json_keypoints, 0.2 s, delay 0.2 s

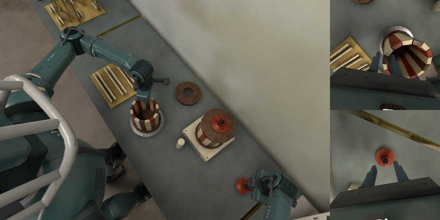R 548 -392 74, 0 0 -100, -84 -54 0, 47. L 409 157 145, 0 0 -100, -71 -71 0, 26. Base. Camera 256 -169 871, 24 30 -93, 81 -58 2
{"right": {"points": [548.6, -392.6, 193.8, 576.5, -373.9, 73.7, 520.1, -410.3, 73.8]}, "left": {"points": [409.0, 157.0, 264.6, 392.5, 140.7, 144.6, 425.2, 173.6, 144.6]}, "base": [0.0, 0.0, 0.000]}

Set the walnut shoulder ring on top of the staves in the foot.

{"left": {"points": [418.0, 151.1, 295.9, 388.4, 123.1, 176.0, 447.3, 179.3, 175.9]}}
